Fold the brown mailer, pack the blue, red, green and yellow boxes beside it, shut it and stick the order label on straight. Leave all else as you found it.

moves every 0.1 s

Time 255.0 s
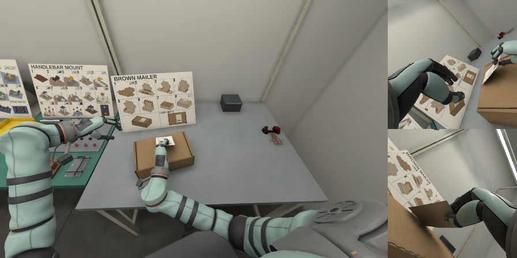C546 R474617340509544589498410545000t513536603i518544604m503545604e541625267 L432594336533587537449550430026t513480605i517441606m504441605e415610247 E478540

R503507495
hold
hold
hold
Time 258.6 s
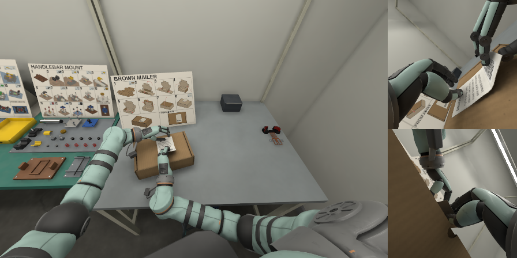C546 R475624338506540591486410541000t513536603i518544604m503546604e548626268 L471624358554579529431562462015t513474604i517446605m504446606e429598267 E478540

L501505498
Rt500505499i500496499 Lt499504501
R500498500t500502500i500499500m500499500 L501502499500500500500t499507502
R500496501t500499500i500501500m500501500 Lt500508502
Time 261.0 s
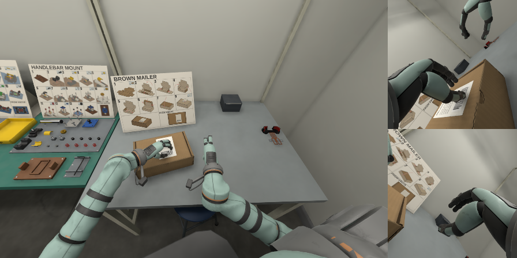C546 R516613337501564577501423564045t512511604i518568605m503568605e580624257 L475623339542579545446561443025t516484606i517446605m504446606e419616240 E478540

Rt500484500i500516500m500516500 L481491519
Rt500485500i500513500m500515500 L479495533t500505500
Ri500509500 L479498537t500499500
L482500534t499496499
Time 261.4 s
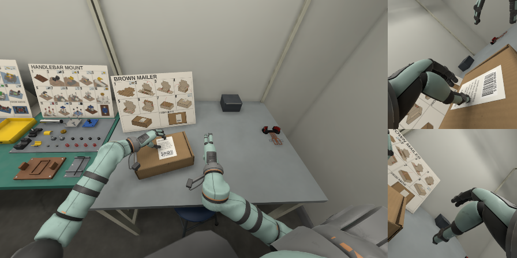C546 R517613337502564577501423564079t512494604i518585605m503585605e580624257 L467622353543579544446562443030t519489606i517446605m504446606e417609250 E478540

L489507523t498494499
L494512511t494493499
L498510503t495496500
L500506501t494501501
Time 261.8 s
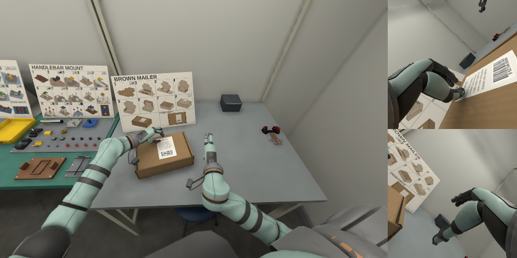C545 R516613337502564577501423564080t512493604i518585606m503585605e580624257 L464625358543579545446562443015t517474604i517446605m504446606e419606256 E478540

Lt493504501
Lt492506501
Lt492508501
Lt492509502
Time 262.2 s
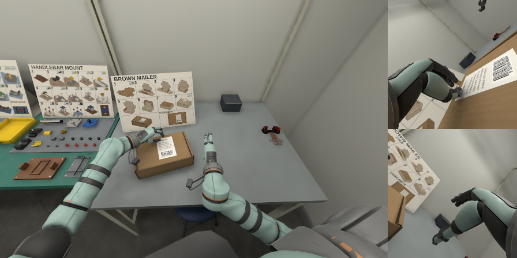C546 R516613337502564577501423564080t512493604i518585606m503585605e580624257 L464625358543579545446562443013t514471603i517446605m504446606e420606256 E478540

L501502493t493510502
L504502484t494511502
L507501476t497513502
L510501471t500515503
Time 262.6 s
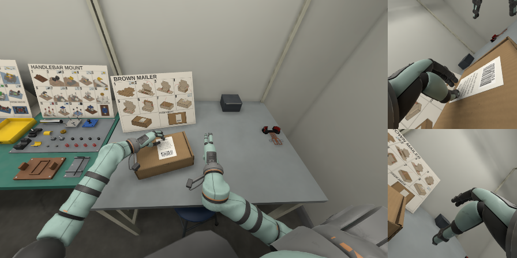C546 R516613337502564577501423564080t512493604i518585606m503585605e580624256 L466625353542579545446562443012t507471603i517446605m504446606e418609250 E478540

L510501469t502515503
R500499499 L511502469t503515503
L510502472t505515503
L509502475t506515502
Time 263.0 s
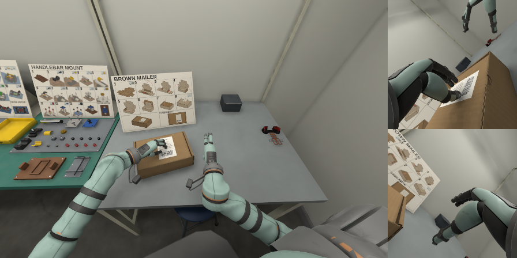C546 R516613337502564577501423564080t512493604i518585606m503585605e580624257 L470625340542579545446562443016t508474604i517446605m504446606e415614241 E478540

L513499484t507514502e507509489
L521494499t508514502
L522491516t507512502
L515491532e507483533
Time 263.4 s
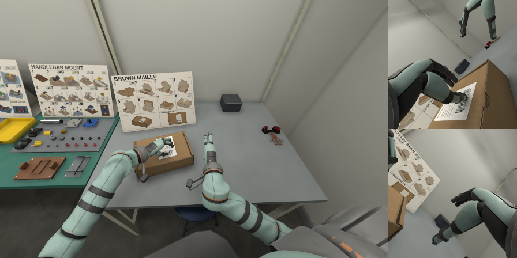C546 R516613337502564577501423564080t512493604i518585606m503585605e580624257 L478622343542579545446561443028t516486606i517446605m504446606e420615243 E478540

L505494542t502502500e502474540
L497496546t499494499e502470541
L493501538t497490498e505475533
L494509522t497490499e510487517
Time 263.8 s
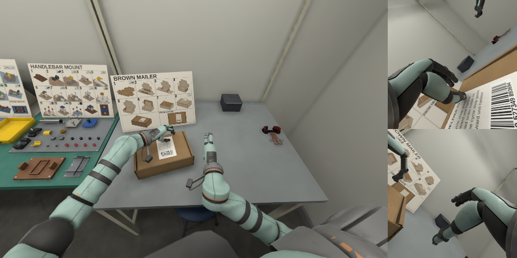C546 R517613337502564577501423564080t512493604i518585606m503585605e580624256 L476623360543579544446561443021t515480605i517446605m504446606e421603259 E478540

L499510503t498494499e507499502
L504506486t498499500
L508503477t499503501
L509501473t500506502
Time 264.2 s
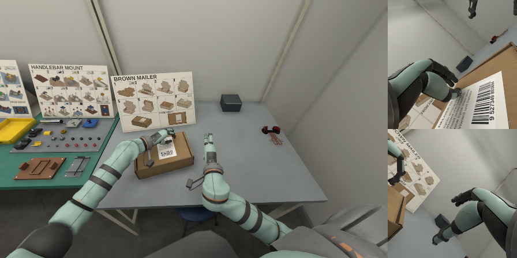C546 R516613337502564577501423564080t512493604i518585606m503585605e580624257 L478625355542579545446562443012t512470603i517446605m504446606e420605257 E478540

L509501470t500507502
L510500469t500509502
L510500471t501510502
L509500474t501511502
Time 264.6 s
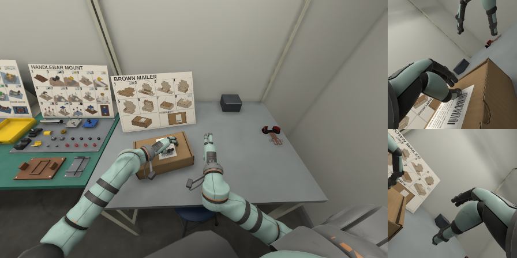C546 R516613337502564577501423564080t512493604i518585606m503585605e580624257 L482625345542579545446562443013t512471603i517446605m504446606e418611248 E478540

L505494480t501511502
L500482488500500500500
L489475492500498500500t501510501i500497500m500497499
L474478491498496500500t500501500m500497500
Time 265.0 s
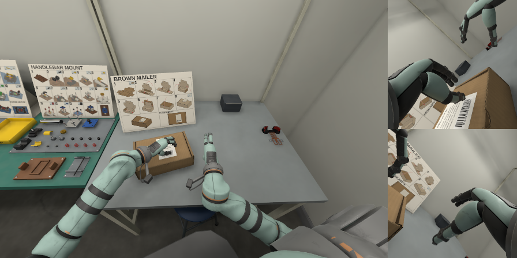C546 R516613337502564577501423564080t512493604i518585606m503585605e580624256 L479618339541579546447561441026t513483605i517444605m504444605e415613244 E478540

L464485489497494500500t500500499i500495500m500495500e481499485
L459489489497493501500t500498499e481499483
L458492489497493501500t500501499i500496500m500495500e480497483
L458493489497493501500t500502500i500497500e479495483
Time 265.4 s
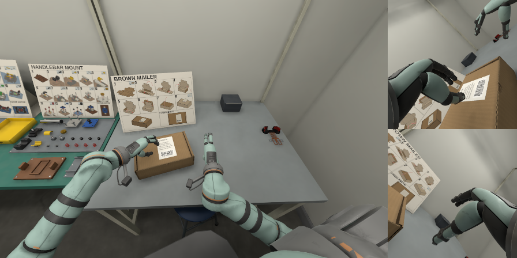C546 R517613337502564577501423564080t512493604i518585606m503585605e580624257 L463615335536582546452558434029t513482604i517440605m504440605e407612236 E478540

L458493490497493501500t500504500i500495500m500495500e479494483
L458493490497493501500t500504500
L458493490496492501500t500505500i500496500m500496500
L458493490496492501500t500505500i500496500m500496500
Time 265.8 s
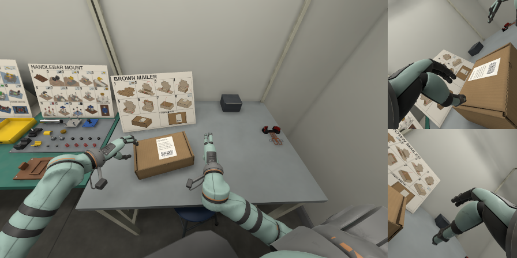C546 R517613337502564577501423564080t512493604i518585606m503585605e580624257 L442612330528585545461553425040t513487604i518434605m504434605e397608228 E478540

L463493491497493501500t500504500i500496500m500496500
L470494492498495501500t500503500i500497500m500497500
L480496495499497501500t500502500i500498500
L492498498
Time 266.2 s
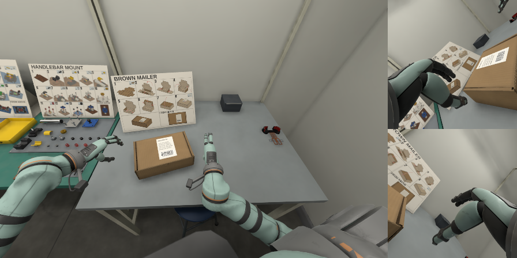C546 R517613337502564577501423564080t512493604i518585606m503585605e581624257 L430610327525586544465551421047t512491604i518431605m504431605e391604223 E478540

L499498499500499500500
hold
hold
hold
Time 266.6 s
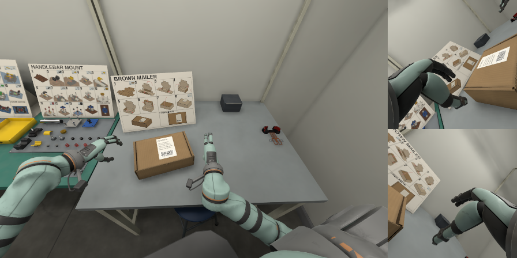C546 R517613337502564577501423564080t512493604i518585606m503585605e580624257 L430610327524586544466551421048t512491604i518430605m504431605e391604223 E478540

hold
hold
hold
hold
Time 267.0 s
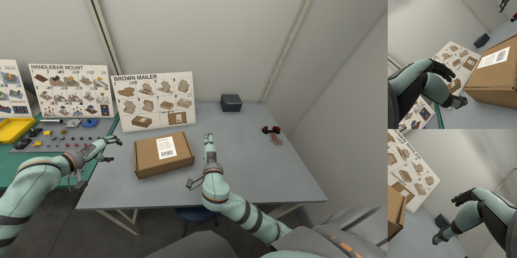C546 R517613337502564577501423564080t512493604i518585606m503585605e580624257 L430610327524586544466551421048t512491604i518430605m504431605e391604223 E478540

hold
hold
hold
hold
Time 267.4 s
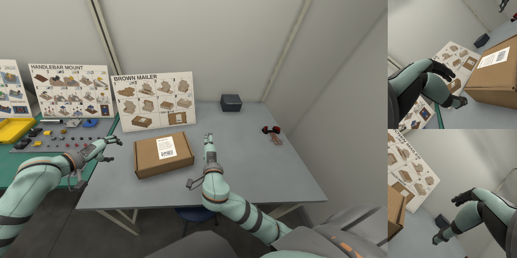C546 R517613337502564577501423564080t512493604i518585606m503585605e580624257 L430610327524586544466551421048t512491604i518430605m504431605e391604223 E478540

done
